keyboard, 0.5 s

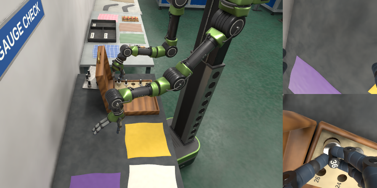R -111 930 1212, 3 100 1, 83 -3 56, 5, tips 0 -9 144, 12 10 146, -12 16 146. L -123 880 671, -43 88 -21, 79 48 39, 126, tips 0 75 145, 12 -74 147, -12 -74 147. Base. Camera 1015, 5 66 75, 100 -7 0

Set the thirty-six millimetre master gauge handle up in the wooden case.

R> f7 s1 x5
